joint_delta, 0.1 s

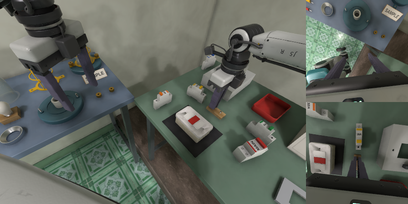R joints 96 9 -107 59 -76 79 -9, 572 -65 31, 0 0 -100, 84 -55 0, 5. L joints 102 73 -78 124 -73 107 -36, 339 310 178, 1 -1 -100, 100 0 1, 90. Torso joints 339. Base. Head 21 48. Camera 144 28 456, 63 24 -74, 35 -94 0

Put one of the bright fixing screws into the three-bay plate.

R511502505503505511501495 L500501500501500500500500 B500500500
